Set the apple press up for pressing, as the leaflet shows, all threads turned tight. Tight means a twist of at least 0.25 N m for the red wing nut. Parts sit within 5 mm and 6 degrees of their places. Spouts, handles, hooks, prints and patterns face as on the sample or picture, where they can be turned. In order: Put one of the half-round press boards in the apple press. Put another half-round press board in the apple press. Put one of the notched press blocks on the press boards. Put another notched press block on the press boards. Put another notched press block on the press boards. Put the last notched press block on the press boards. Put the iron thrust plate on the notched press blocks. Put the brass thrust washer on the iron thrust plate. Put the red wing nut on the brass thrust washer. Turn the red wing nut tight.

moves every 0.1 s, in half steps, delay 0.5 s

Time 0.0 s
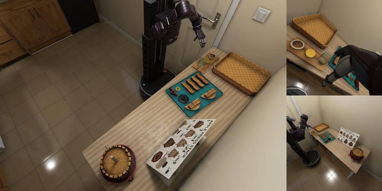C558 R612708516500600500562500421081t513490603i518589604m503590605r489590602l476588586e559626492

hold
R500498500
R500490500e500490500
R502480501e502480501
R501472503e502470501
R499464502e502464501
R499454502e498456499
R500448500e496454500
R502448501e494454499
R501452503e498456499
R501458503e500458500
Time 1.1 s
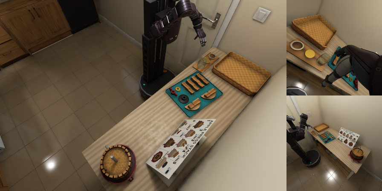C558 R612703516500600500562500421081t513490603i518589604m503590605r489590602l476588586e559620492

R500458500e500458500
R500458500e500458500
R499458502e502458501
R501458503e502458501
R502460501e502458501
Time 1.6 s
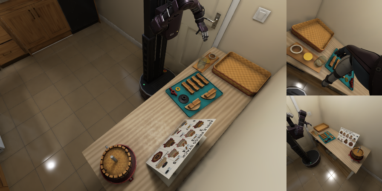C558 R612690516500600500562500421081t513490603i518589604m503590605r489590602l476588586e558608492

R502458501e500458500
R499458502e500458500
R499456502e498458499
R500458500e500458500
R502458501e500458500
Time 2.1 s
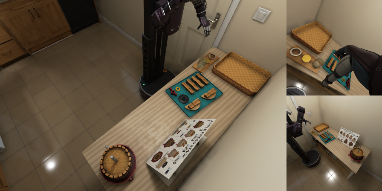C558 R612679516500600500562500421081t513490603i518589604m503590605r489590602l476588586e558597492

R502460501e502460501
R501460503e502460501
R499460502e502458501
R499458502e500456500
R500456500e500456500
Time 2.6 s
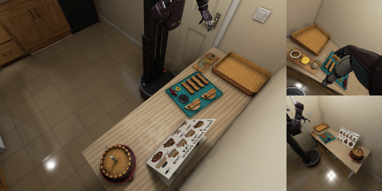C558 R612667515500600500562500421081t513490603i518589604m503590605r489590602l476588586e558586492

R502456501e500456500
R502458501e502458501
R501458503e500458500
R499462502e502460501
R499468502e506462501
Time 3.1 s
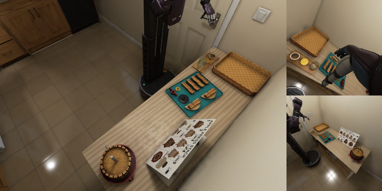C558 R612657515500600500562500421081t513490603i518589604m503590605r489590602l476588586e558575492

R500478500e506470501
R502488501e504484502
hold
hold
hold
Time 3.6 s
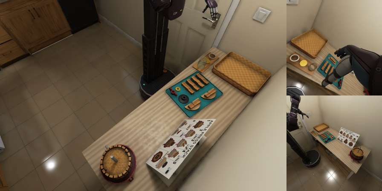C558 R612646515500600500562500421081t513490603i518589604m503590605r489590602l476588586e559564492

hold
hold
hold
hold
hold
hold
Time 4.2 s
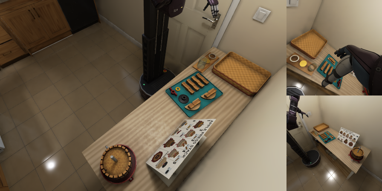C558 R612644515500600500562500421081t513490603i518589604m503590605r489590602l476588586e559562492

hold
Rr500495501l500499500
Ri501500500m501500500r500472498l501485506
Ri502500500m502500500r501448478l504459500
Rr502452460l506447479
Rr501473458l504462462
Rr501493476l501484465
Rr500499490l500500483
Rr500500496l501500495
Rr500500497l501500497 B503501502
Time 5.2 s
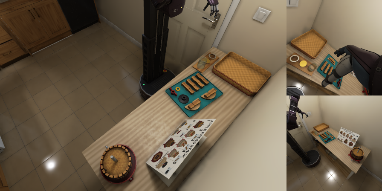C558 R612644515500600500562500421081t513490603i519589604m505590605r491540583l480548586e559562492

Rl500500498 B513505510
B525510519
B528511521
B521508515
hold
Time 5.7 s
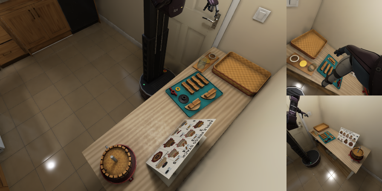C558 R612643516500600500562500421081t513489603i520589604m505590605r491534557l482533552e560562492

hold
hold
R491498504
hold
hold
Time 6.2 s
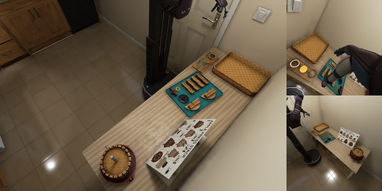C558 R627644512499600501566501425081t513489603i520589604m505590605r491533556l482533550e573562487

hold
hold
hold
R498502504
R502512501e500512500
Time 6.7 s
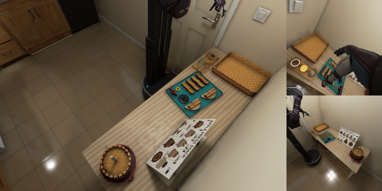C558 R624644514500600500566500425081t513489603i520589604m505590605r491533556l482533550e573562488

R503528499e498528499
R502540501e498540499
R499550502e504546500
R499552502e506546501
R499548502e503544499
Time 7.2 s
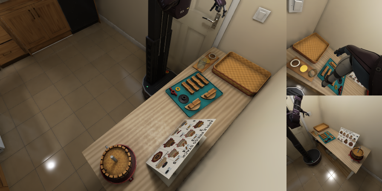C558 R624646514500600500566500425081t513489603i520589604m505590605r491533556l482533550e573563488

R501542503e500542500
R502540501e498542499
R500542500e500542500
R499540502e498540499
R499542502e500542500
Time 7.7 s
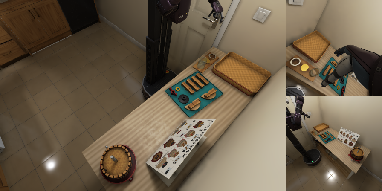C558 R624657514500600500566500425081t513489603i520589604m505590605r491533556l482533550e574574488

R502540501e500542500
R502540501e498542499
R499532502e494540499
R499518502e491526500
hold
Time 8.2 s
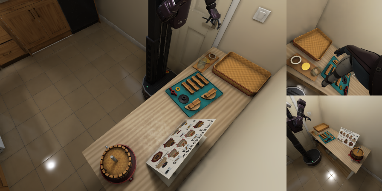C558 R624668514500600500566500425081t513489603i520589604m505590605r491533556l482533550e574585488

hold
hold
hold
hold
R506502506511498504500t500505501i500493501m500494500e505518471
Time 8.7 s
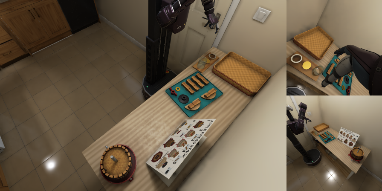C558 R624675514500600500566500425081t513489603i520589604m505590605r491533556l482533550e572593488

R512502511525494509500t500512501i500485501m500488500e507532447
R520504513538486514500t500512501m500488500e505548425
R527504513550478514500t500513500i500489500m500488500e502570405
R535504508562466511500t500511500i500496500m500488500
R538504498571454504500t500505500i500495500m500495500
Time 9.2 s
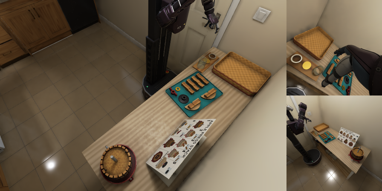C558 R624675514499600503566503425081t513490604i520587605m505589605r491533556l482533550e573594486

R538514480567442486500t500505500i500496500m500495500
R533528465557434467500t500508500i500496500r500500499l501500499
R521546461538430448500t500503500l501500500
R511560463518432434500t500510499i500494500m500494499l501500499
R505564471496436425500t500498500i500499500m500499500
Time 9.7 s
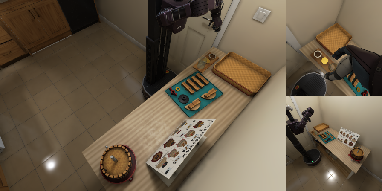C558 R632675518480584551582542462050t513508605i520571605m505570605r491533556l482533550e573616461

R501560478480444420500i500501500e459596484
R502552483466452420500e462568490
R505542482457460420500l500500501e464554494
R512526474448472421500m500501500e465530492
R518514462441482424500e465518492
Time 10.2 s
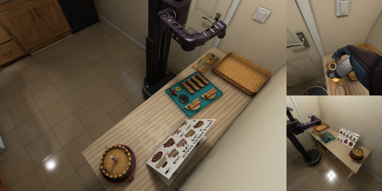C558 R637687509486581558598502521036t513516604i520565605m505565605r492533555l482533550e563655444

R524500445439498432500e463518493
R528492424442514443500
R524492399452532458500
R518496380466546475500
R508510372487554491500
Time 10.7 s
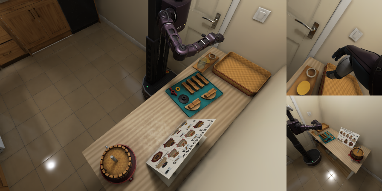C558 R641697500535591523569458559044t513511605i520568605m505568605r492533555l482533550e553667441

R500526368506560501500
R491546372525562509500
R483560377537562511500
R477574385550562514500
R468584391559564514500
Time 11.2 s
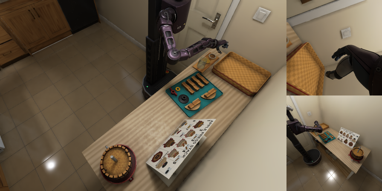C558 R646696471561576477573458554044t513511605i520568605m505568605r492533555l482533550e543677442

R463592402565566511500
R457598408570568509500
R454598418570568506500
R452590430564564503500
R456576446554554502500e494518511
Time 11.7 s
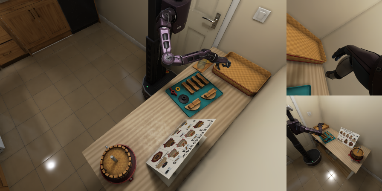C558 R641712440538590479591459493044t513511605i520568605m505568605r492533555l482533550e536687445

R463560459543546501500
R471542473529534502500
R479526484518522501500
R490512492509510500500
hold
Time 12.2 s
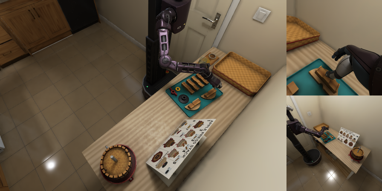C558 R629736420532594515569488429044t513511605i520568605m505568605r492533555l482533550e533695449

hold
hold
hold
hold
R500496504
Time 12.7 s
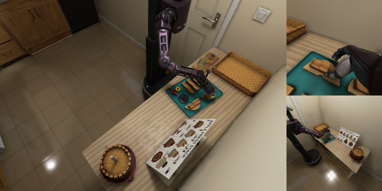C558 R624743416535590524556500417044t513511605i520568605m505568605r492533555l482533550e533697451

hold
R500498504
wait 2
R504520502
R504538502
R503546504
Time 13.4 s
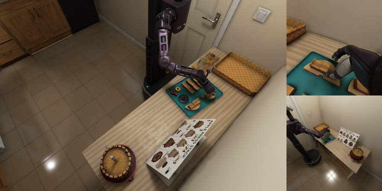C558 R624742416535591524556500417044t513511605i520568605m505568605r492533555l482533550e533697450

R503544504
R501536503
R501524503
R499512502
hold
hold
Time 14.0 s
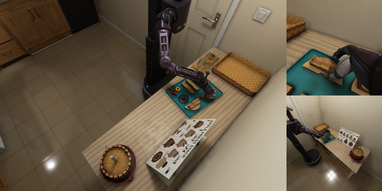C558 R625750416535591524556500417044t513511605i520568605m505568605r492533555l482533550e536700453

Rt500512500i500488500m500488500
hold
Rt500512500i500487500m500488500
Rt500504499i500499499m500500499
Rt501515496i499495498m499497498r500501498l500500498
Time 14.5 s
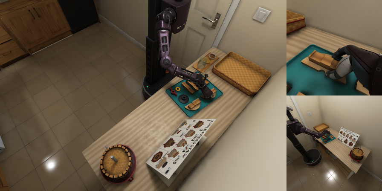C558 R625755416535591524556500417044t513511605i520568605m505567605r492533555l482533550e537701454

Rt502526491i498490496m499492496r500500497
Rt502519494i499491497m499493497l501500498
Rt502520494i499488497m500490497r500500498l501500498
Ri499487497r500500498
Rr500500498l500500498
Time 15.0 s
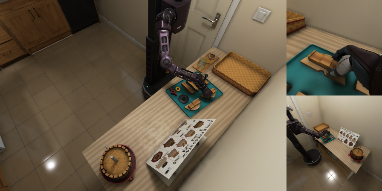C558 R625755416535591524556500417027t513518605i520558606m506558605r492533555l482533550e536701454

Rt501520494i499488497r500500498l500500498
R501496503
R501482503r500500498l500501498
R501460503500502500500
R497434501498506499500
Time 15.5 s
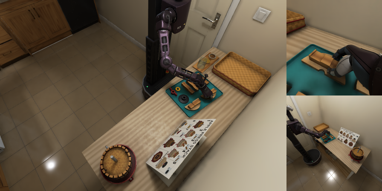C558 R625755416535591524556500417025t513520604i520558605m506558604r492534552l483533547e536701454

R487418499500510500500t502522493r500501498l500501498
R464422494500518500500t503524491i498487496m499489496
R442442489501526498500t503527490i498485495m499488495e440480490
R410466480501534498500t503528489i498484495m499487495r500501499
R387486472501540498500
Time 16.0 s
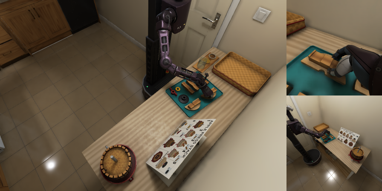C558 R625750416535591523555500416025t512520604i520558605m506558605r492534549l482534545e534699452

R372498471501546498500r500501500
R366502470501550498500
R366504470501552498500
R372506471500552500500e425470520
R389508473500546500500e439470516
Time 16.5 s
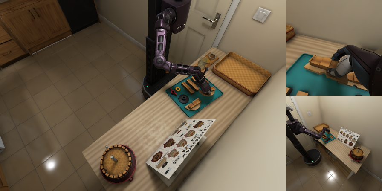C558 R609735412540590515534500406024t512521604i519558605m505558605r492535547l482535543e517695451

R408508477500540500500e454476513
R427508483500532500500e468484512
R439506487498528499500e474484511
R429508484500532500500e474482511
R409510480500540500500e469476510
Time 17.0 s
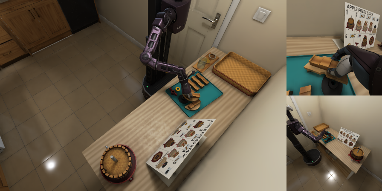C558 R575736403544590496489500401024t512521604i519558605m505558605r492535547l482535543e495689457

R389512473500548500500e466470511
R378514472498550499500e469468510
R381512471498548499500e476470507
R395510475498540499500e482474504
R418506480499532502500
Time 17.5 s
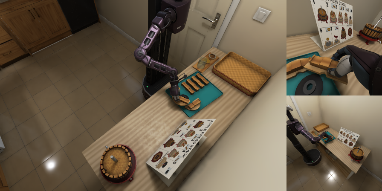C558 R555738398542589482460500408024t512521604i519558605m505558605r492535547l482535543e487684460

R433506484499524502500
R432508483500520500500
R421512482500520500500
R418516480500522500500
R424520481497524501500
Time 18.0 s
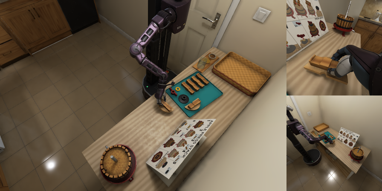C558 R525742390532588466427501432024t512521604i519558605m505558605r492535547l482535543e481677462

R449524488497522501500
R475524495500514500500
R493514501500508500500
R499504502
hold
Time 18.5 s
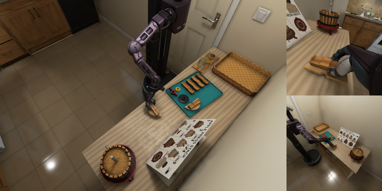C558 R505745384525588461415501447024t512521604i519558605m505558605r492535547l482535543e479675463

hold
hold
hold
hold
R503496499
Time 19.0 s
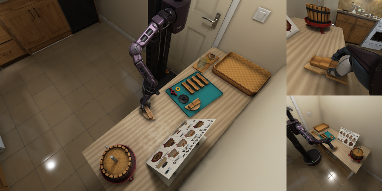C558 R499750383521588458410500456024t512521604i519558605m505558605r492535547l482535543e481679463

hold
R502498501
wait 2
R500506504487500495500
R499514506474500490500
R501518507473500487500
R501518507480502491500
R500516504487502495500
R501514503e505526512
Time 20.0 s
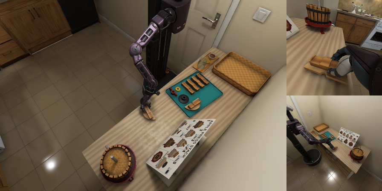C558 R500749382521588457410500456024t512521604i519558605m505558605r492535547l482535543e480680464

R502508501e504518509
hold
hold
Rt502521493i499488496m500490496
Rt501507498i500496499m500497499
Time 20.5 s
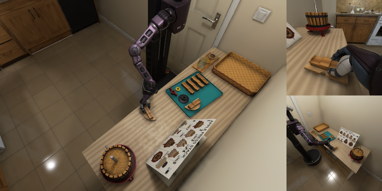C558 R499754383527577442410499456024t512521604i519558605m505558605r492535547l482535543e480686468

Rt500499500i500501500m500501500
Rt500497500i500503500m500503500
Rt500496500i499505500m500505500
Rt500490500i500511500m500511500r500500503l500500502
Rt500492500i500507500m500507500r500499503l500499503
Rt500495500r500499506l501498505
Rt500499500l500499503
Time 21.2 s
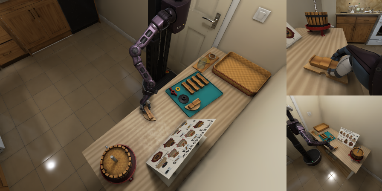C558 R499755383527577442410499456028t513518604i520559605m506560605r492535547l482535543e480687469

Rr500499504l500500503
Rr500500502l500500501
Rt500501500r500500502l501500502
hold
Rl500500501
